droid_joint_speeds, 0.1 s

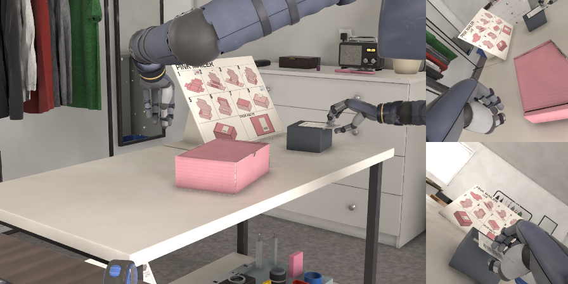R joints -7 19 26 78 113 -43 -98, 518 -422 78, 72 19 -67, 65 17 74, 18, tips 15 31 124, 21 64 125, 4 66 125, -12 65 122, -28 67 109. L joints 54 47 -62 81 89 -49 -34, 604 206 162, 5 -8 -100, -58 81 -10, 4, tips 15 -37 124, 21 -56 125, 4 -56 125, -13 -57 122, -28 -59 110. Torso joints 789. Base. Camera -440 1198 413, 66 -73 -21, -74 -67 0

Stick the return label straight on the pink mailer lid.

[0.01, -0.01, 0.00, -0.02, 0.00, -0.01, -0.02, 0.84, 0.000, 0.040, -0.017, 0.000, -0.022, -0.005, 0.000, 0.000, 0.000, 0.000, 0.000, 0.000, 0.000, 0.000, 0.000, 0.00, 0.01, 0.00, 0.02, -0.01, 0.00, 0.01, 0.96, 0.000, 0.000, 0.000, 0.000, 0.000, 0.000, 0.000, 0.000, 0.000, 0.000, 0.000, 0.000, 0.000, 0.000, 0.000, 0.000, 0.000, 0.000, 0.00]
